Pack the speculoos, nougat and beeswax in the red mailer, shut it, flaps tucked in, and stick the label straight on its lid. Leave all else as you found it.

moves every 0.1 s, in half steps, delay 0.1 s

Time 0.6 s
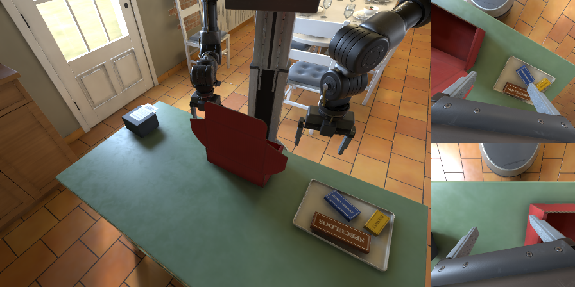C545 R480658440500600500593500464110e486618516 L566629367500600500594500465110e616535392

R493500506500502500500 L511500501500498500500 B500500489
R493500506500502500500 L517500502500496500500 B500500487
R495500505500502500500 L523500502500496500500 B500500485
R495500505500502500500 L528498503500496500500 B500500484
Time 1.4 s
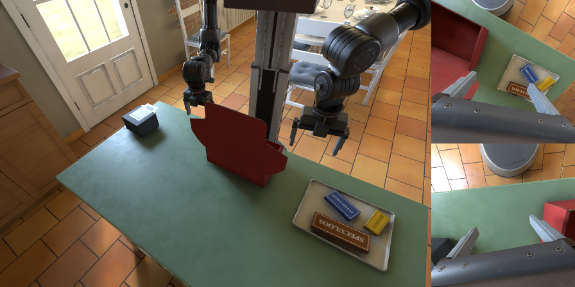C545 R471658448500600500589500455110e485619523 L562629367500600500593500463110e614535388

L544500502500492500500 B500500477
R497500503 L549500503500492500500 B500500477
R499500502500502500500 L551500503500490500500 B500500476
R499500502 L552498502500490500500 B500500475
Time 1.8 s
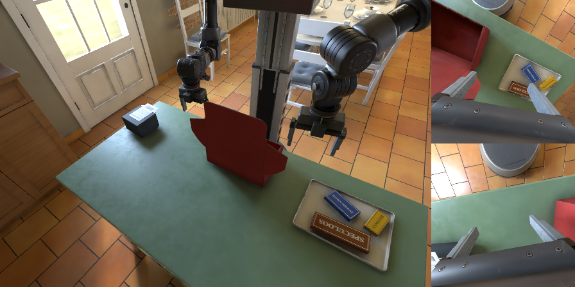C545 R465658455500600500585500448110e485619530 L561629367500600500592500462110e613535384

R499500502 L552500502500490500500e547494506 B500500475
L554500502500490500500e547492506 B500500476
L555500504500490500500 B500500476
L555500504500490500500 B500500475
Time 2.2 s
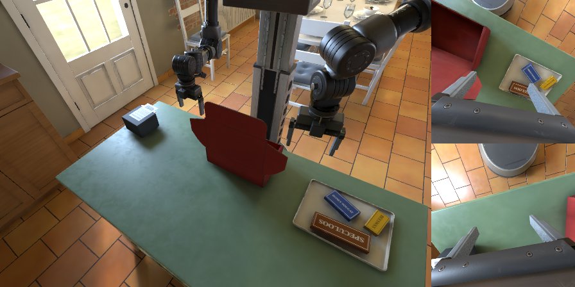C545 R461658462500600500581500442110e485619534 L560629367500600500592500462110e613534382

L555500504502492499500 B500500476
L554500502502492499500 B500500476
R502500499 L552500502500490500500 B500500478
R501500498 L551500503500490500500 B500500479
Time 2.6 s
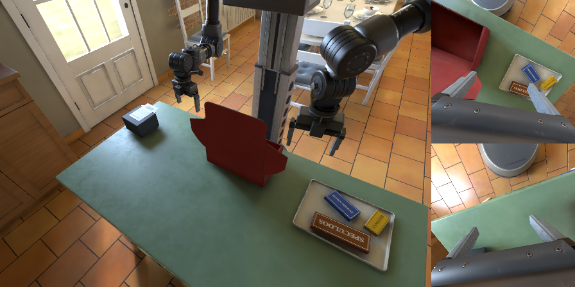C545 R456658469500600500576500435110e486619540 L560629367500600500592500461110e614534379

R501500498500498500500 L552498502500490500500 B500500480
R501498496 L551500503500490500500 B500500481
R503498495 L546500502500492500500 B500500482
R503500495 L540500503500494500500 B500500484
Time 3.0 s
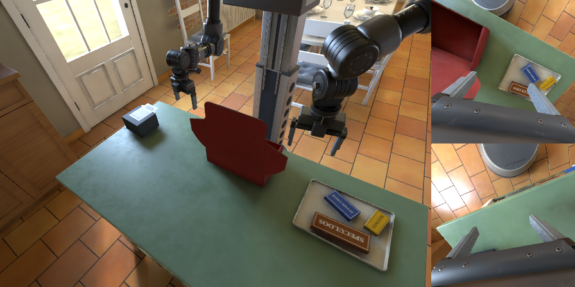C545 R453658474500600500573500432110e487619543 L561629367499600500593500462110e615533378

R503500495500498500500 L538500502500494500500 B500500486
R503500495 L536500503499492498500 B500500488
R502500493500498500500 L534500501 B500500490
R502500493 L530500502500494500500 B500500492
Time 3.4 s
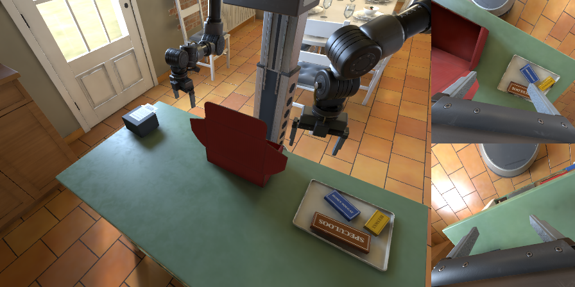C545 R452658477500600500571500430110e488618545 L563629367500600500593500463110e616533377

R504500493500498500500 L525500501 B500500494
R504500493 L519498501500496500500
R504500493500498500500 L515498500
R502500493500498500500 L513500501500498500500
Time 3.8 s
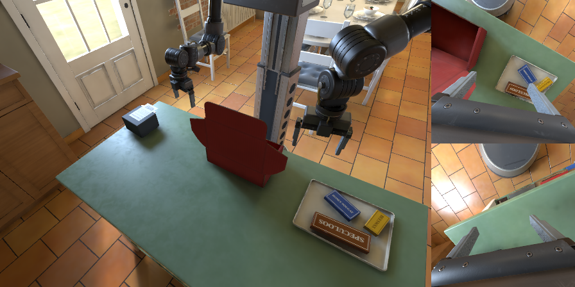C545 R452658478500600500571500429110e488618545 L565629368500600500593500464110e619533377

R503500495 L509500502
R501498496500498500500 L504500501500498500500
hold
R500500500
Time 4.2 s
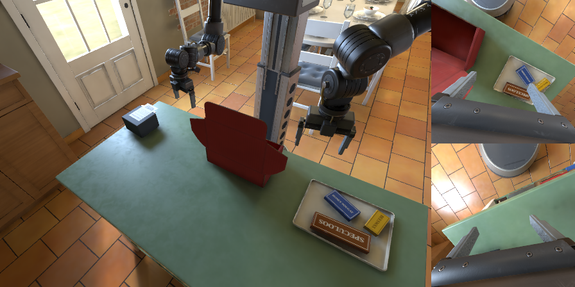C545 R452658476500600500572500430110e488618544 L567629367500600500594500466110e620533378

L501500502
hold
hold
R499500502
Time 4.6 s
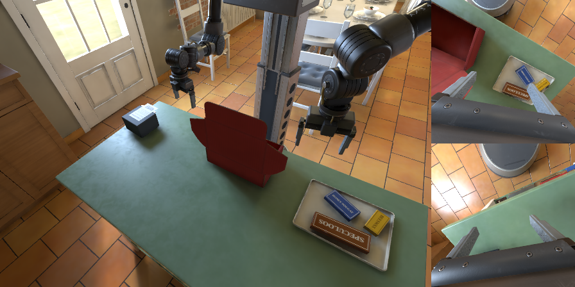C545 R452658476500600500572500430110e488618544 L567629368500600500594500466110e620533378

L498500501
R499494490495500505460 L505496495500508500460
R501480465485500514460 L514492482499522504460
R500468446475498521460 L521488471498534507460
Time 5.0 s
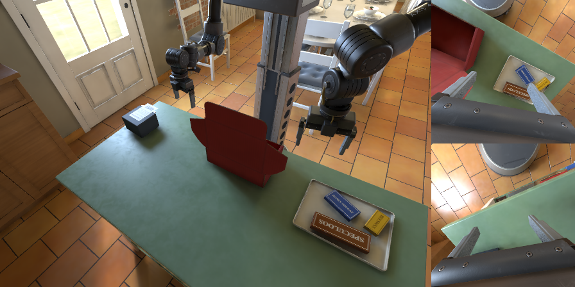C545 R452657474496600496572500430091e487618545 L568628366499600500591501459102e622532379

R501462442471498524460 L525486468498540507464
R499462442472498526460 L524486466498540507500
R496462441472498526463 L522488467498540507500
R494462439470498527500 L520490468497540505500
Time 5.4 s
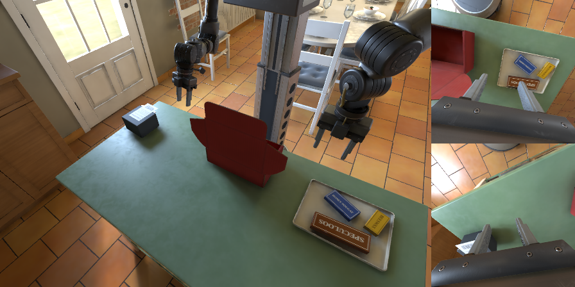C545 R452649461478595477573500431038e477617548 L573625359494600499576504435066e628531381

R496462441470498525500 L518492466497540505500
R498460440471496524500 L517496464498540507500
R500458440471496524500 L519500464498540507500
R498458440471494524500 L517502464496542507500
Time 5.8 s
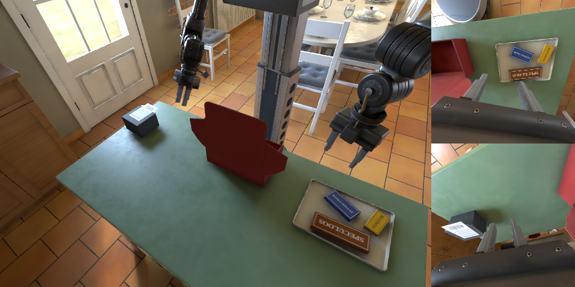C545 R452642451464584460574500433030e461612549 L576624353490599500558506418066e630530382

R495458443471490522500 L515504463496542507500
R490458447473484522500 L514506461498540507500
R487460454476478519500 L512508461498540507500
R484464463481472515500 L512510461497540505500e481500493
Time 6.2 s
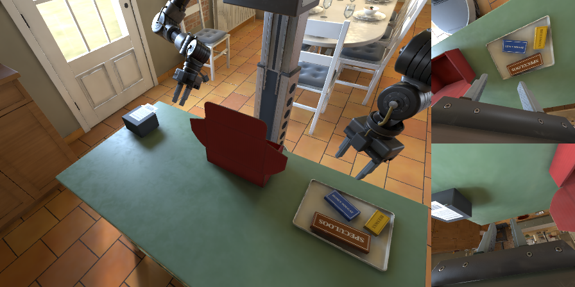C545 R450633438456566439580500441030e430588534 L580626344484599502528507404066e630531382

R484468473487468512500 L512512461497540505500e475498490
R483472482492464508500 L510514460496540507500
R483478490495462505500e473480547 L510516462496540507500
R481486497499462502500 L510518460497540505500
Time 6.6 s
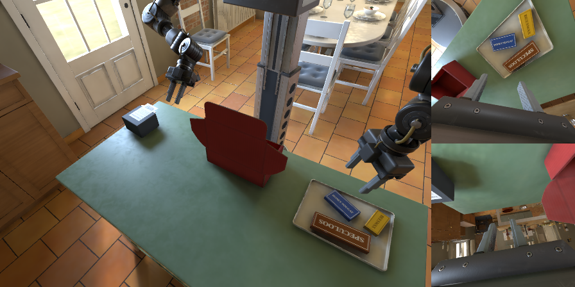C545 R447627434468559426592502461030e424582539 L582629336481598505499505400066e625531379

R480488501502462501500 L509518458497540505500
R483494507506468500500 L509520458498540507500
R489496505504482499500 L510520460498540507500
L510520460498540507500
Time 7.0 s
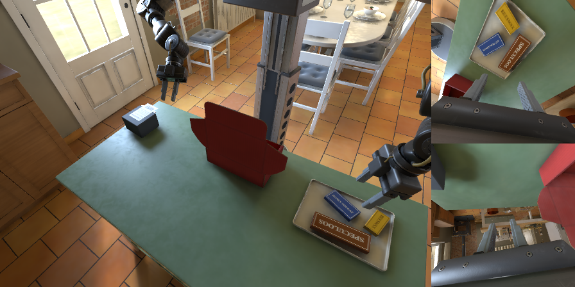C545 R444625435483560422598503482030e418576545 L584633328478597510471503404066e613535376

L511520458496540507500
L509514464497534505500
L503506481
hold
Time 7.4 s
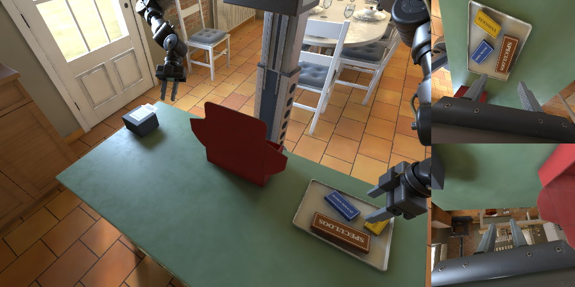C545 R444625434484560422598503482030e418576545 L586635321477596514450501413066e599542375

L502500501498500499500
R502498501 L502498501498500501500
hold
hold
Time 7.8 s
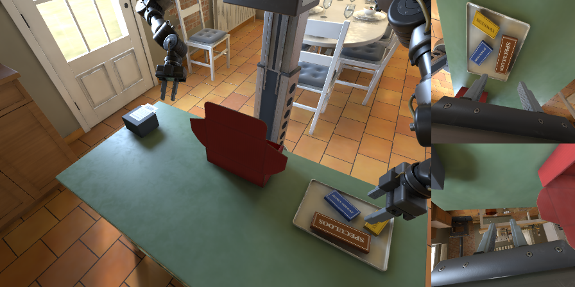C545 R444625435484560422598503482030e418576545 L586635321477597513450500413066e598542375

hold
hold
R501502502 L500504500
R501514502e500514500 L500514500e502512499
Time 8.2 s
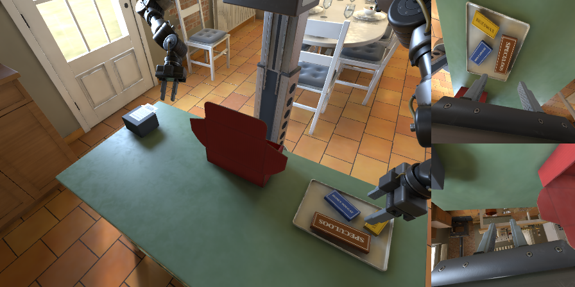C545 R444625434484560422598503482030e418576545 L586635321477597513450500413066e598542375

R500530500e499532498 L500530500e504526499
R500546500e500546500 L502546499e502542499
R499554498e504550501 L500556500e494554502
R500550500e502544501 L498548501e496548501
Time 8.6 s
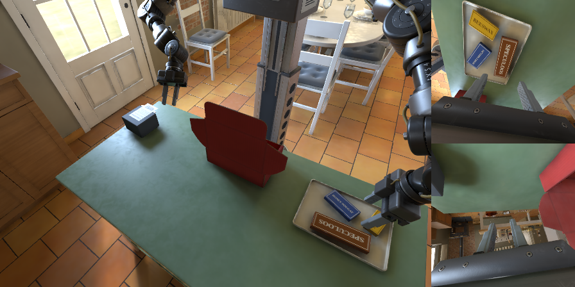C545 R444632435484560422598503482030e418581545 L586643321477597513450500413066e598548375

R501544502e500542500 L500542500e498542501
R501540502e500542500 L500538500e500540500
R501542502e500542500 L501540502e500542500
R500538500e499540498 L500538500e500538500
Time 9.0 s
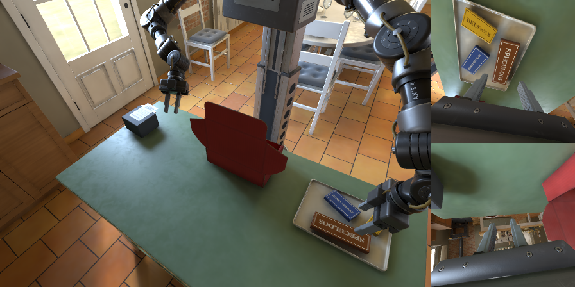C545 R444642435484560422598503482030e418590545 L586652321477597513450500413066e597558375

R500534500e498538499 L500536500e502534499
R500524500e496532499 L500524500e506524498
Re496516499 Le506510498
hold
